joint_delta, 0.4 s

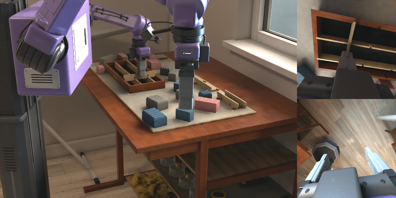R joints 151 0 -42 83 46 -90 -17, 477 -489 319, 0 0 -100, 0 -100 0, 94. L joints 92 116 73 139 -75 -96 -99, 285 414 59, 2 1 -100, -47 88 0, 3. Torso joints 685. Base. Camera 476 -1411 679, -8 92 -37, 100 9 -1

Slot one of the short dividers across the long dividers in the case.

R500500500500500500501500 L497492486483494513491497 B500500500
